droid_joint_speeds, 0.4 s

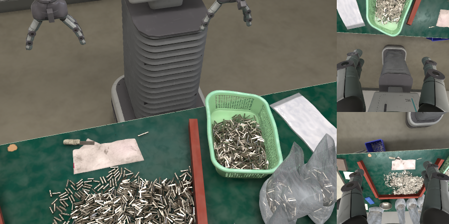R joints 12 127 2 93 -53 91 93, 477 -469 388, 0 0 -100, 0 100 0, 126, tips 0 -75 146, 12 74 147, -12 74 147. L joints 131 29 -97 92 -64 97 -27, 488 47 371, 0 0 -100, 0 -100 0, 126, tips 0 75 145, 12 -74 147, -12 -74 147. Torso joints 189. Camera 1475 -463 1215, -61 21 -76, 28 96 5

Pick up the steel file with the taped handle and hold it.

[0.07, 0.04, -0.06, 0.02, 0.04, -0.02, -0.02, 0.00, 0.000, 0.000, 0.000, 0.000, 0.000, 0.000, 0.000, 0.000, 0.000, -0.10, 0.00, 0.19, 0.00, -0.11, 0.11, 0.06, 0.00, 0.000, 0.000, 0.000, 0.000, 0.000, 0.000, 0.000, 0.000, 0.000, -0.026]
